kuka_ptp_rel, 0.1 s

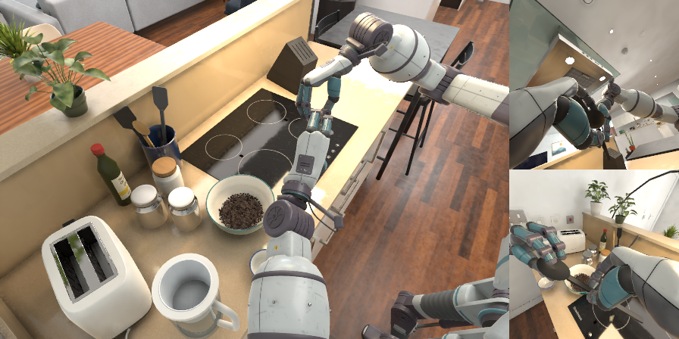R joints 71 46 -39 120 -97 77 -144, 582 -64 327, -21 37 -90, 83 56 4, 7, tips 22 44 153, 32 72 154, 6 72 155. L joints 55 63 -52 129 25 17 55, 522 29 364, 24 -92 -30, -18 26 -95, 47, tips 21 -24 153, 30 -91 154, 6 -91 155. Torso joints 541. Camera 328 578 861, 39 -54 -75, -81 -59 0

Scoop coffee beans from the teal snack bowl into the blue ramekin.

R: PTP_REL {A1 0.02, A2 -0.01, A3 -0.01, A4 0.06, A5 -0.02, A6 0.02, A7 0.06}
R: GRIP(0.0)
L: PTP_REL {A1 -0.27, A2 0.46, A3 0.31, A4 0.27, A5 0.19, A6 0.19, A7 0.00}
L: GRIP(47.1)
